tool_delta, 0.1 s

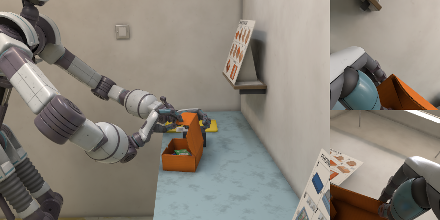R 40 427 1522, 97 10 23, 10 -99 3, 0, tips 21 48 152, 29 66 154, 5 65 153. L 130 481 1637, 16 20 -97, -98 15 -13, 46, tips 21 -21 153, 30 -87 155, 6 -88 155. Base. Camera 1388, -1 24 97, 100 3 0

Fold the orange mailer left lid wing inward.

R500498500500500500500t504519493i500487495m502488494 L501500505499500500496t500500500i500505500m500505500 B500500500
